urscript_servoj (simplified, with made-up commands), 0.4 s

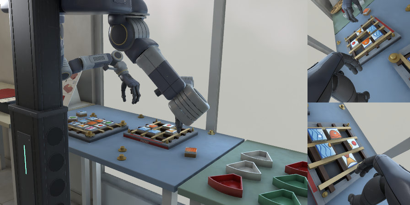R joints 86 49 -109 109 44 -52 1, 422 -203 78, 0 0 -100, 86 50 0, 49, tips 15 15 125, 24 78 125, 7 79 126, -10 40 66, -21 39 59. L joints 39 55 -63 66 83 -85 -74, 524 167 124, 0 0 -100, 0 100 0, 49, tips 16 -14 124, 24 -79 125, 7 -79 126, -10 -40 66, -22 -39 60. Torso joints 651. Base. Camera -691 -883 491, 78 58 -23, 60 -80 2
right: servoj([1.4941, 0.8482, -1.9081, 1.9025, 0.7712, -0.9022, 0.0212])
right: rq_move(126)
right: set_thumb([0.015, 0.015, 0.125])
right: set_index([0.024, 0.078, 0.125])
right: set_middle([0.007, 0.079, 0.126])
right: set_ring([-0.010, 0.040, 0.066])
right: set_little([-0.021, 0.039, 0.059])
left: servoj([0.6842, 0.9541, -1.1076, 1.1466, 1.4422, -1.4837, -1.2918])
left: rq_move(124)
left: set_thumb([0.016, -0.014, 0.124])
left: set_index([0.024, -0.079, 0.125])
left: set_middle([0.007, -0.079, 0.126])
left: set_ring([-0.010, -0.040, 0.066])
left: set_little([-0.022, -0.039, 0.060])
set_torso([0.651])
set_base([0.000, 0.000, 0.0000])

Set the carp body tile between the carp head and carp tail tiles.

right: servoj([1.6384, 0.6673, -2.0542, 2.0355, 0.1491, -1.1778, 0.7604])
right: set_index([0.024, 0.079, 0.125])
right: set_middle([0.006, 0.079, 0.126])
right: set_ring([-0.010, 0.041, 0.066])
right: set_little([-0.022, 0.039, 0.059])
left: servoj([0.6820, 0.9542, -1.1078, 1.1429, 1.4419, -1.4821, -1.2933])
left: rq_move(125)
left: set_thumb([0.015, -0.014, 0.124])
left: set_index([0.024, -0.078, 0.125])
left: set_ring([-0.010, -0.040, 0.065])
left: set_little([-0.022, -0.040, 0.060])
